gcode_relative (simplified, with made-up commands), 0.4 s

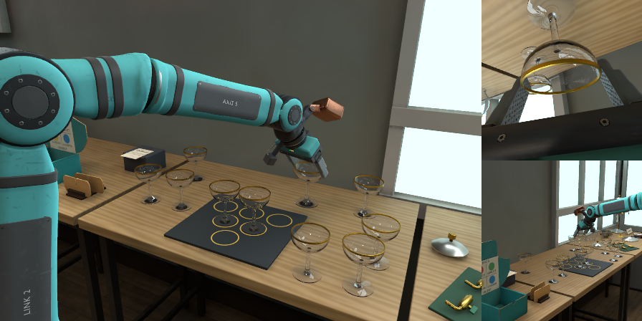R 819 -23 167, 60 -2 -80, 3 100 0, 84. Camera 6 -567 540, 66 66 -34, 71 -70 1

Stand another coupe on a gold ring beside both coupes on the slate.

G91 G1 X-36.9 Y81.9 Z-3.9 A-0.2 B-0.1 C8.1 S80.0
